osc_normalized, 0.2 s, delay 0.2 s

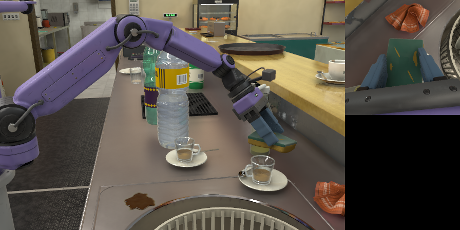R 702 76 132, 55 -34 -76, -53 -85 -1, 58. Camera 399 -668 448, 6 95 -32, 100 -7 -2

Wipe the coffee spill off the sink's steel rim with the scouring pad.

[-0.286, -0.024, 0.039, 0.068, 0.111, -0.018, -0.21]
